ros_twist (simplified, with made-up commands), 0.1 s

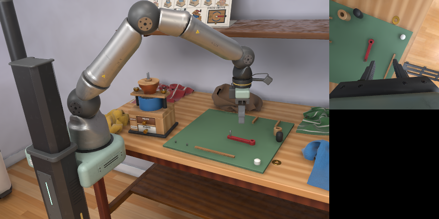R 347 -472 154, -1 1 -100, -93 -37 0, 48. Base. Camera -669 -827 649, 76 52 -39, 53 -84 -8

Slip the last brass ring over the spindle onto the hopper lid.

twist: {linear: {x: -0.018, y: -0.190, z: -0.136}, angular: {x: 0.01, y: -0.03, z: -0.43}}
gripper: {position: 0.048}
cmd_vel: {linear: {x: 0.000, y: 0.000}, angular: {z: 0.00}}
